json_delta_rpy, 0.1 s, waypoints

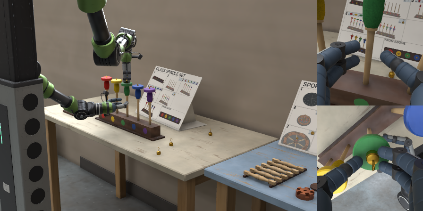R 594 144 263, -2 -2 -100, -61 -79 3, 20, tips 0 -19 145, 12 19 146, -12 19 147. L 557 136 145, 99 10 0, 10 -99 0, 27, tips 0 23 145, 12 -22 146, -12 -22 147. Base. Camera -946 -1530 740, 70 66 -26, 68 -73 0

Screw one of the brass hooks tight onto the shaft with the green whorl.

{"right": {"position": {"x": 1.0, "y": 0.4, "z": 13.2}, "rotation": {"roll": 0.2, "pitch": -0.2, "yaw": 0.2}, "grip": 0.20, "thumb": {"thumb_x": 0.0, "thumb_y": -3.4, "thumb_z": 0.3}, "index": {"index_x": 0.0, "index_y": 1.3, "index_z": 0.0}, "middle": {"middle_x": 0.0, "middle_y": 1.4, "middle_z": 0.0}}, "left": {"position": {"x": 0.4, "y": 0.0, "z": 0.2}, "rotation": {"roll": 0.0, "pitch": 0.0, "yaw": -0.4}, "thumb": {"thumb_x": 0.0, "thumb_y": -0.6, "thumb_z": 0.0}, "index": {"index_x": 0.0, "index_y": -0.1, "index_z": -0.1}, "middle": {"middle_x": 0.0, "middle_y": -0.1, "middle_z": -0.1}}, "base": {"forward": 0.4, "left": 0.0, "turn_left": 0.0}}
